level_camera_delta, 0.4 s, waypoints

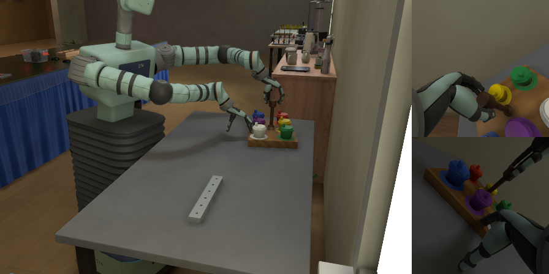R 148 532 1512, 3 100 -1, 99 -3 -10, 81, tips 13 -10 103, 18 89 104, 3 90 105. L 294 411 1544, 1 100 -1, -100 1 -5, 42, tips 13 -12 105, 20 -67 106, 5 -66 105. Base. Camera 575, 0 35 94, 100 0 0

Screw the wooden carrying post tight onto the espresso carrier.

R500507499501500503500t500500500i500500500m500498501 L501501500500496500495t500496500i500503500m500504500 B500500500
